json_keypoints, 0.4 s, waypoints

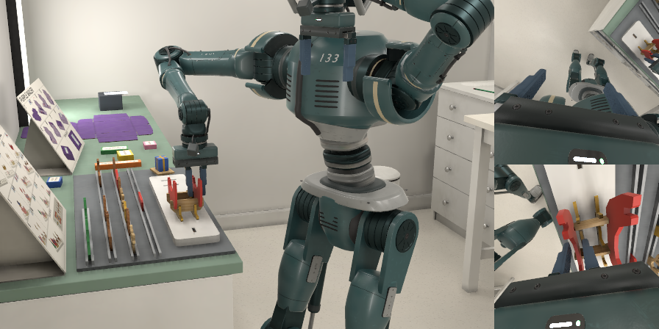R 294 -240 86, 0 0 -100, 91 -40 -1, 22. L 237 166 431, 0 0 -100, 0 -100 0, 110. Base. Camera 1205 1122 620, -60 -75 -27, -78 62 -1
{"right": {"points": [295.0, -240.1, 205.6, 275.1, -231.0, 85.8, 313.7, -248.1, 85.5]}, "left": {"points": [236.6, 166.0, 550.9, 236.7, 100.7, 431.1, 236.6, 230.7, 430.7]}, "base": [0.0, 0.0, 0.000]}

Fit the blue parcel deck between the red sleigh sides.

{"right": {"points": [293.0, -247.3, 247.3, 273.4, -237.4, 127.4, 311.2, -256.1, 127.1]}, "base": [-0.1, -0.1, 0.000]}
